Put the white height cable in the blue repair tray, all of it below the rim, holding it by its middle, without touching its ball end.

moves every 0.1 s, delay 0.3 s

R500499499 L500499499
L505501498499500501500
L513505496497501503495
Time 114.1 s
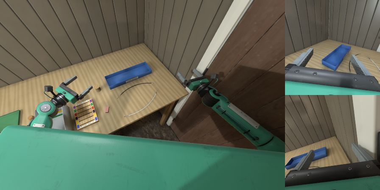C557 R567626376463507592592512537110e638617247 L413625357551507586585513449110e383634218

L526510493493501505500
L538514490489502507491e483489505
L548516488487503508500e504506509
L551517489486503509488e526523512
L552517490485502510500e537530516
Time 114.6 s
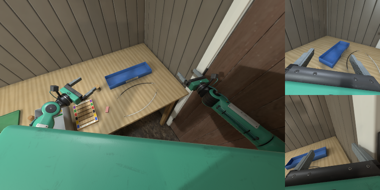C557 R567626376463507592592512537110e638617247 L423629355551518584583513446096e378629218

L552516490485502510486e543531520
L552516490486502510500e560535521
L552516491486503510487e577535522
L553515491485503510500e588530523
L553515491485503510488e582520523
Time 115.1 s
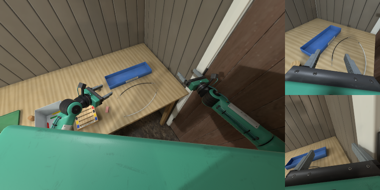C557 R567626376463507592592512536110e638617247 L450639350549547574579512440070e398644226

L552517491485503510500e572512523
L551518492485503510491e568505521
L550519493485503509500e557501521
L549520493485502509496e543498522
L546524494486502510500e533498523
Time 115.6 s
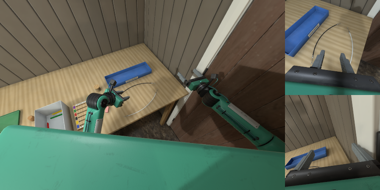C557 R567626376463507592592512536110e638617247 L477648346541572555574509433036e438654236

L544527494486503510500e525497525
L537529495486503509500e514498527
L526530497486502509500e505498529
L516527498489502507500e502499521
L509522499e501499509
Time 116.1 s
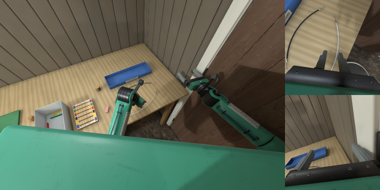C557 R567626376463507592592512536110e637617247 L501662343529590533570503429032e454652248

L504514499
L500506499
hold
hold
hold
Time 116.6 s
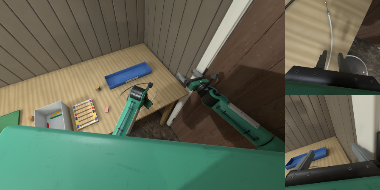C557 R567626376463507592592512537110e637617247 L506672343524594523569500427032e455652252

hold
hold
L498498499
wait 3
L499501499
L500503499
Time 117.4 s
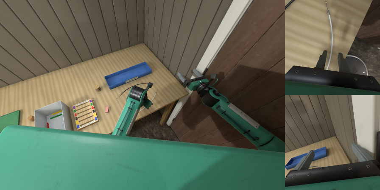C557 R567626376463507592592512537110e637617247 L506671343524594523569500427032e455652252

L500504499
L500505499
L500505499
L500505499
L500504499
L500505499
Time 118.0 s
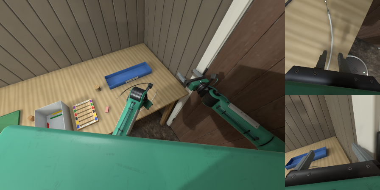C557 R567626376463507592592512537110e637617247 L506674343524594523569500427032e454652252

L499505500
L499505500
L499504499
L499504499
L499504499
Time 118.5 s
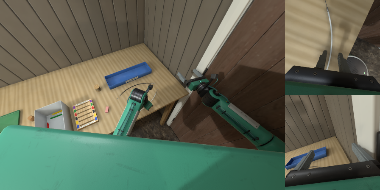C557 R567626376463507592592512537110e637617247 L507677343524594523569500427032e454652251

L499505499
L499505499
L499499499
hold
hold
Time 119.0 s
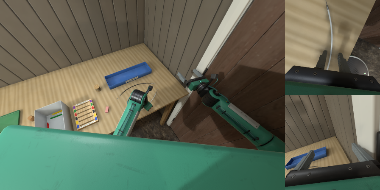C557 R567626376463507592592512537110e637617247 L507679343524594523569500427032e454652250

hold
hold
hold
L499499500500500500468
hold
hold
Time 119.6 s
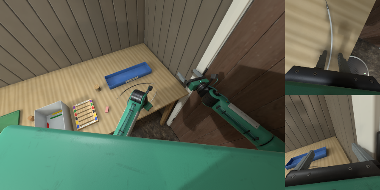C557 R567626376463507592592512537110e637617247 L507679343524594523569500427032e454652250

hold
hold
hold
L499492499
L498483500
L497471504
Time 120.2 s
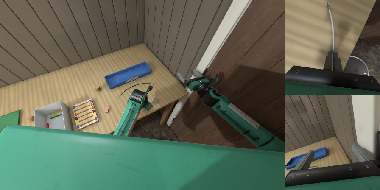C557 R567626376463507592592512537110e637617247 L507679343524594523569500427004e454652250

L494462508e499498524
L490457516500501501500e495497536
L486456524501503501500e497494542
L483459532502505501500e499491545
L480465537502505502500e496489546
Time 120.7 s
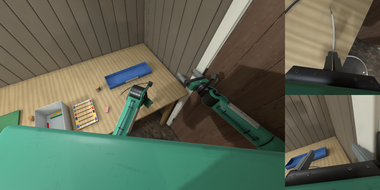C557 R567626376463507592592512537110e637617247 L505666345524594523569501427004e454652259

L477472542503505502500e492488546
L476477545503505502500e490486545
L475484546503505502500e487485542
L474488547503505502500
L474493548503505502500
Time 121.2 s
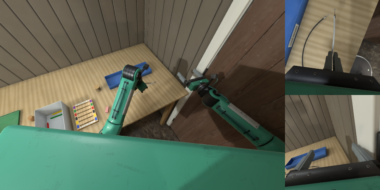C557 R567626376463507592592512536110e637617247 L496648364524594525562505422004e452646282

L474497548503505502500
L474503548503505501500
L474507547503505501500e482482530
L476512542503505502500
L480514536503504502500
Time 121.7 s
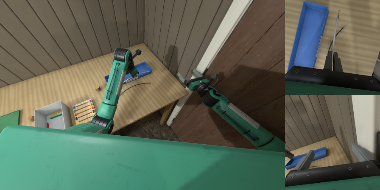C557 R567626376463507592592512536110e637617246 L483644389522594526554510417004e445637300

L486514526502503501500
L491511516502502500500
L495507506
hold
hold
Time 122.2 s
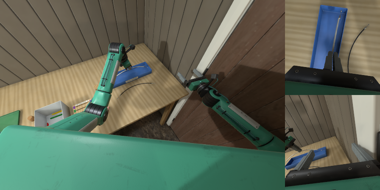C557 R567626376463507592592512536110e638617246 L474651408522593528547514413004e440631309

L499499499
hold
hold
hold
hold
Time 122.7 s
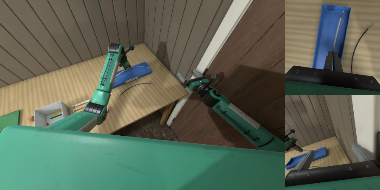C557 R567626376463507592592512537110e638617246 L473652409523593529547515413004e439631309

hold
hold
hold
hold
hold
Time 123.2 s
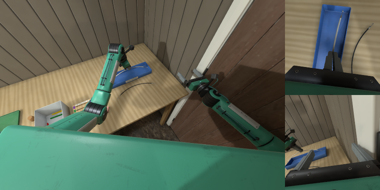C557 R567626376463507592592512537110e638617246 L473652409523593529547515413004e439631309

hold
hold
hold
hold
hold
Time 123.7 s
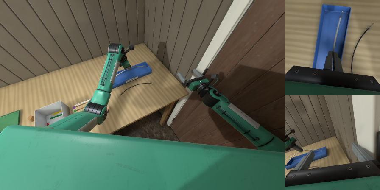C557 R567626376463507592592512537110e638617246 L473652409523593529547515413004e439631309

hold
hold
hold
L499507499
L499515500500501500500
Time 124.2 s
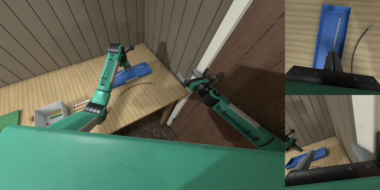C557 R567626376463507592592512537110e638617246 L473652409523593529547515413004e439631309

L499523500
L498527501
L497528502500500501500
L496524505
L495520507
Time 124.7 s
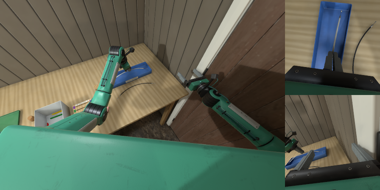C557 R567626376463507592592512537110e638617246 L473659410523593528546515413004e439633307

L493518509
L493516510
L493514510
L494512509
L494509507
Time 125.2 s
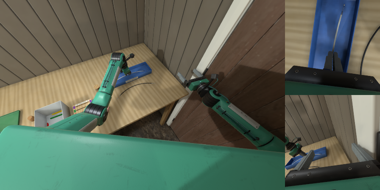C557 R567626376463507592592512536110e638617246 L471672413522594528546515413004e439631308

L496504504
hold
L499499499
hold
hold
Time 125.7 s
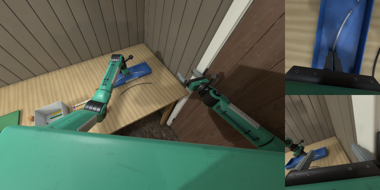C557 R567626376463507592592512536110e638617246 L469677417522593528546515413004e439629311

hold
L499499499500500499514
hold
L499499499500500500500
hold
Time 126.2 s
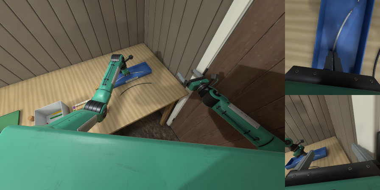C557 R567626376463507592592512537110e638617246 L469677417522593528546515413004e439629311

L499494499
L499485498e496498503
L498472495500500500503e494499502
L497459490e494500500
L497451483500500500540
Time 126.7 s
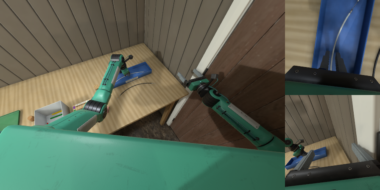C557 R567626376463507592592512537110e638617246 L469676417522593528546515413018e439629311

L495449476500500500540
L494454468500500500540
L493460462499500499540
L494470463499500499529
L495480471e493507490
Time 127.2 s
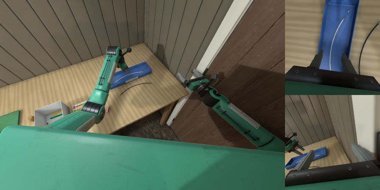C557 R567626376463507592592512537110e638617246 L467653410522593529546516413071e435632307

L497489481
L498495491
hold
hold
hold
